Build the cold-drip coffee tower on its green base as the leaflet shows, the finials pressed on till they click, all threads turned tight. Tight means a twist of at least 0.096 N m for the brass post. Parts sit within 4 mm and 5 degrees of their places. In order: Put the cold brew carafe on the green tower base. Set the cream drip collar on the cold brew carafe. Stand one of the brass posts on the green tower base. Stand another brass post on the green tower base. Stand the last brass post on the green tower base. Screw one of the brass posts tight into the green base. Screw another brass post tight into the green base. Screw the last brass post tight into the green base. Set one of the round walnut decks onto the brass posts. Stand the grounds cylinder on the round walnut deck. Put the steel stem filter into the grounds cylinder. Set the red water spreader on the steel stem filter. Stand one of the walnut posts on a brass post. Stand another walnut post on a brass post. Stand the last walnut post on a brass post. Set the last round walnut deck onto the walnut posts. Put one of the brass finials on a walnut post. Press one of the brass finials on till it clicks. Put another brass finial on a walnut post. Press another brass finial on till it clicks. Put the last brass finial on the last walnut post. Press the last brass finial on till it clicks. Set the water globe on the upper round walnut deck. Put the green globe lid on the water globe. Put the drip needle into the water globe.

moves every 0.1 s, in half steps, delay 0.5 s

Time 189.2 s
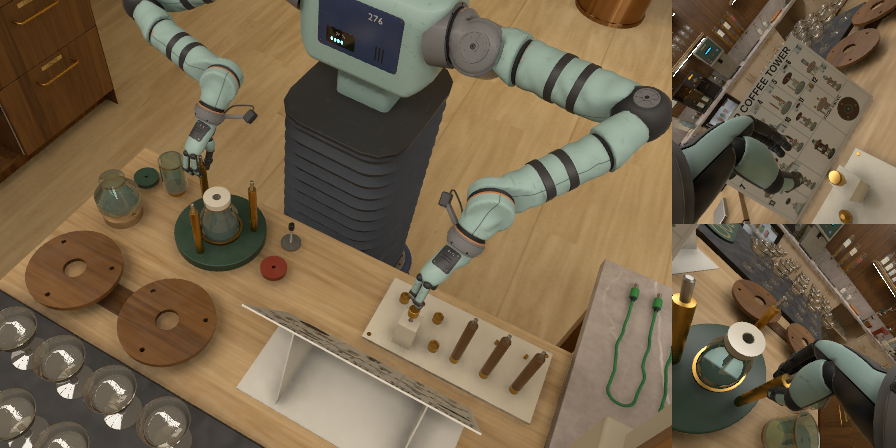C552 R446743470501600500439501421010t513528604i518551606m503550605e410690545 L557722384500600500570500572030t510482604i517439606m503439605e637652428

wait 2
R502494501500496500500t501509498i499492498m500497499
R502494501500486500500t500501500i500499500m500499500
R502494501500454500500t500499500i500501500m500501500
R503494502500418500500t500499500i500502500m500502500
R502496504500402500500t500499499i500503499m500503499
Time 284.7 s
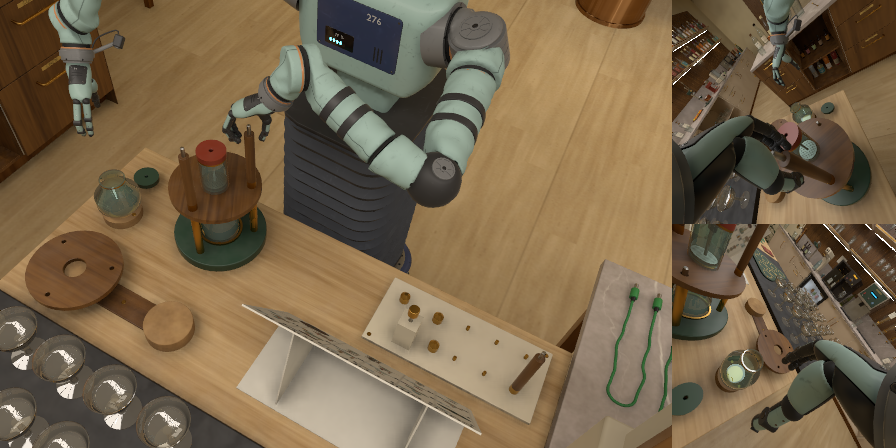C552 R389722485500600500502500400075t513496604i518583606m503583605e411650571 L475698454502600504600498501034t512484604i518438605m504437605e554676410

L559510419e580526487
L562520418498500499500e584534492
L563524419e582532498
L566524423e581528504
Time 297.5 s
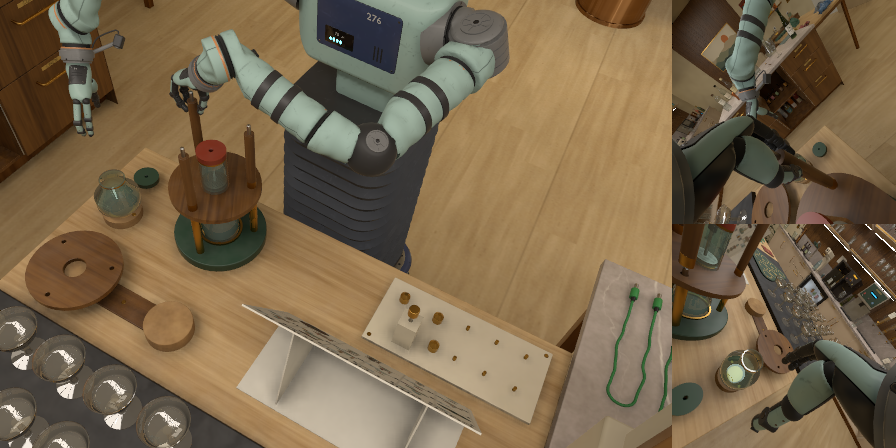C552 R389722485500600500502500400075t513496604i518583606m503583605e411650570 L446698470499600505588504452013t513476605i517450606m503450605e529677426

L503506502
L503504499
L503502499
L503500502
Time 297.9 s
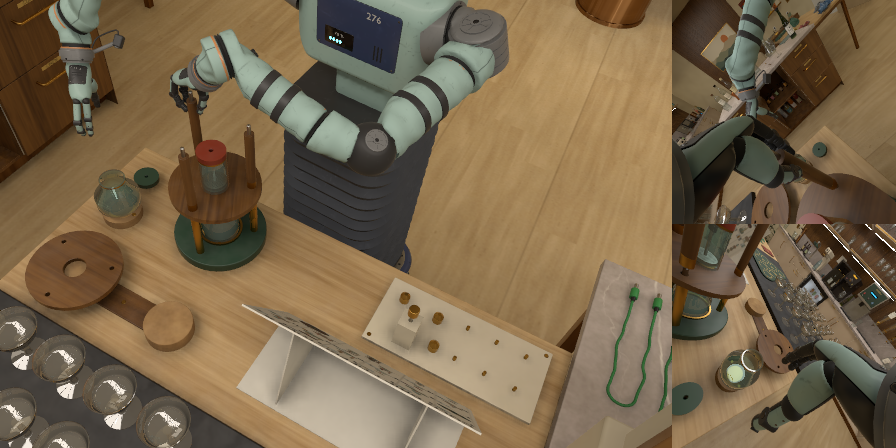C552 R388722485500600500502500400075t513496604i518583606m503583605e411650571 L446698470499600505587503452013t513476605i517450606m503450605e529677426

L503498502
hold
hold
L504502500
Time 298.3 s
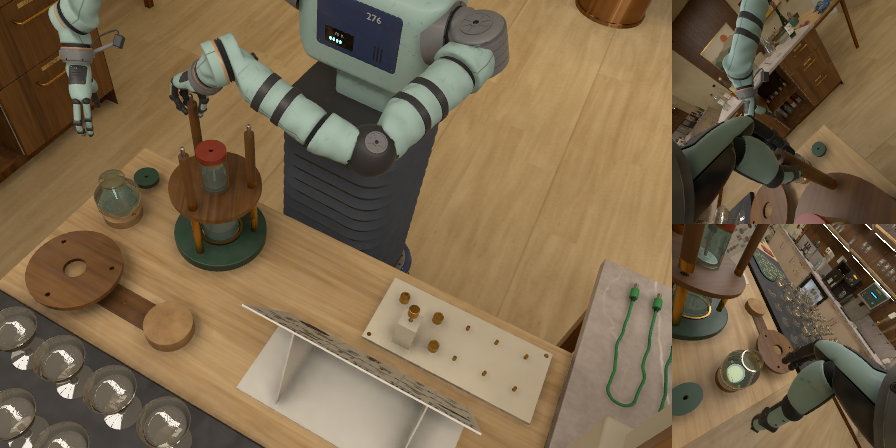C552 R388722485500600500502500400075t513496604i518583606m503583605e411650570 L446700470499600505587503452013t513476605i517450606m503450605e529678426

L504506500
L503506499
L502506501
hold
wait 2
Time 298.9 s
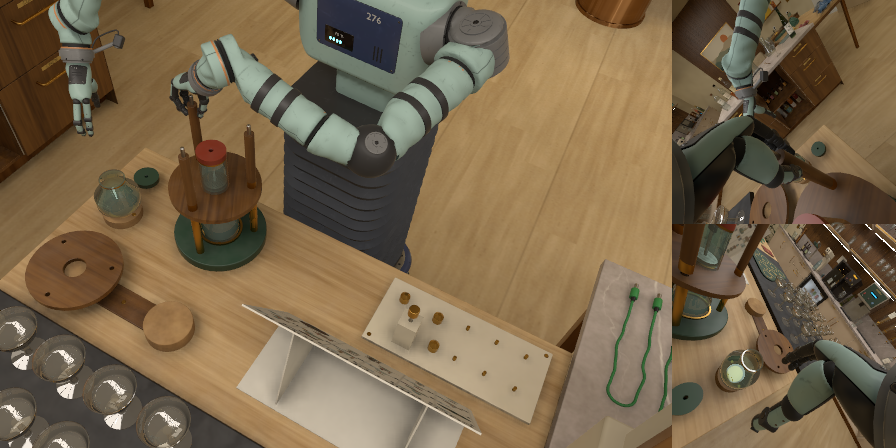C552 R388722485500600500502500400075t513496604i518583606m503583605e411650570 L446701470499600505587503452013t513476605i517450606m503450605e530679426

Lt498511499i500495500m500495499
Li499495500
Lt498512500m501495499
L504498500t499507500i500495500m500494500
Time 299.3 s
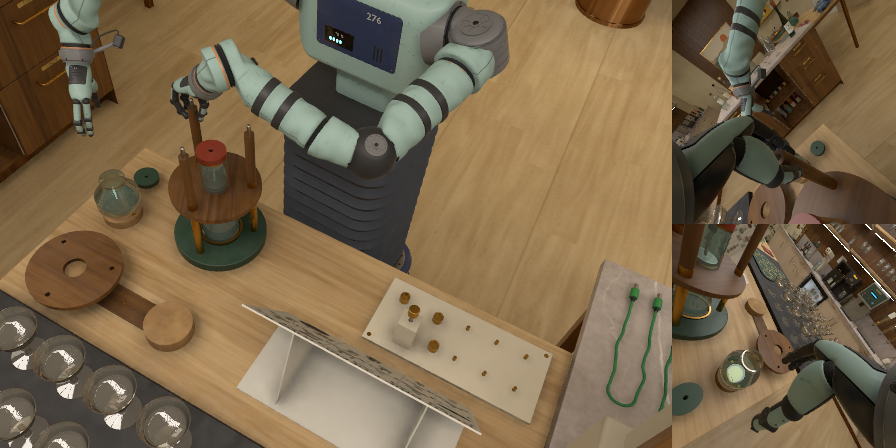C552 R388722485500600500502500400075t513496604i518583606m503583605e411650570 L446703470499600505587503452013t513476605i517450606m503450605e530680427

Lt499499500i501495500m500493501
Lt500496500i501495500
Lt500495500m500497501
Li500498499
hold
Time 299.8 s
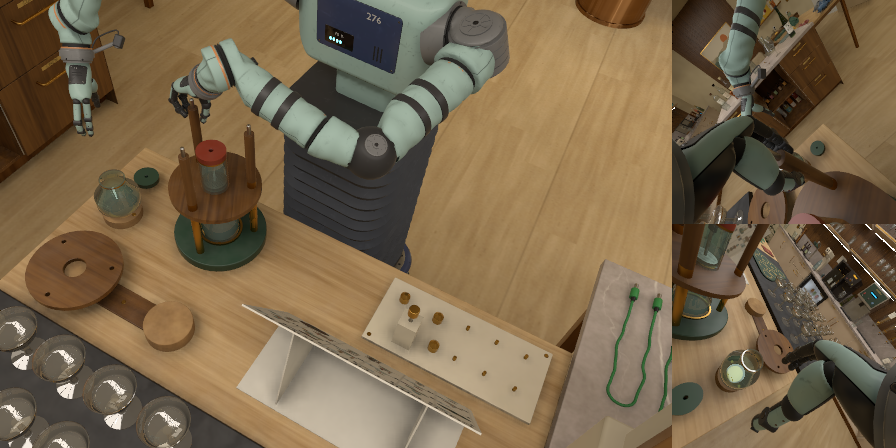C552 R388722485500600500502500400075t513496604i518583606m503583605e411650570 L446703470499600505587503452027t512485604i517446606m504445604e530680426

hold
Li500499500
hold
R504498498500504500500t500497500i500503500m501503500 L503492502
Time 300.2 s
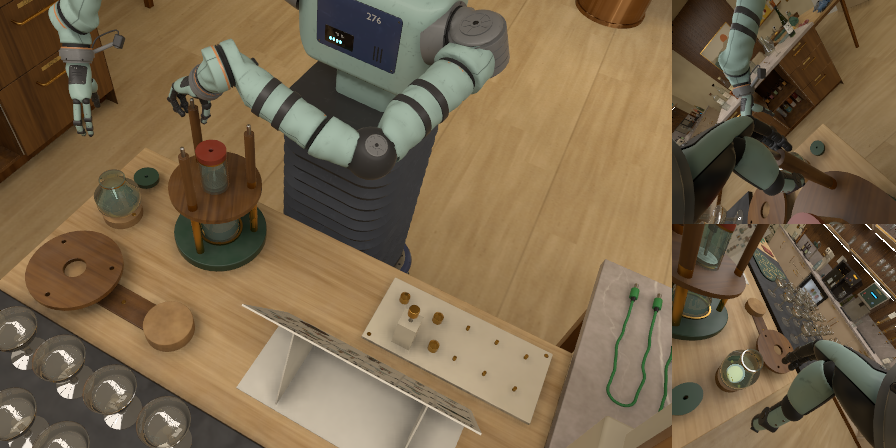C552 R388722485500600500502500400075t513496604i518583606m503583605e411650570 L446703470499600505587503452032t511484604i518440606m504439605e530680426

R507506478500516500500t500494499i500506499m501507500 L503464502
R511514457500528500500 L504434500
R513518446500532500500i500503499m500504500e484524461 L508420495
R513520442500534500500 L518420487
R513518442499536502500 L539442473
